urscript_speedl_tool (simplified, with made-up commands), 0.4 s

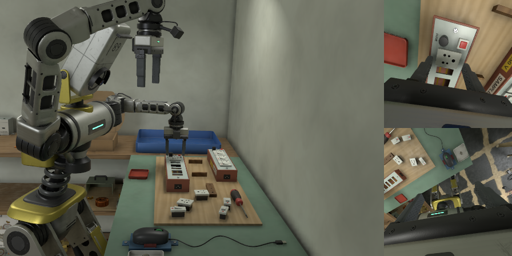R -115 98 1026, 0 100 0, -22 0 -98, 110. L -56 489 1658, 0 100 0, 99 0 10, 64. Base. Camera 1390, 1 22 98, 100 -5 0

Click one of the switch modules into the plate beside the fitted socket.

right: speedl(in_tool([0.000, 0.000, 0.000, 0.00, 0.00, 0.00]), a=5)
right: rq_move(0)
left: speedl(in_tool([-0.163, -0.003, -0.042, 0.00, 0.00, 0.00]), a=5)
left: rq_move(107)
set_base([0.000, 0.000, 0.000])
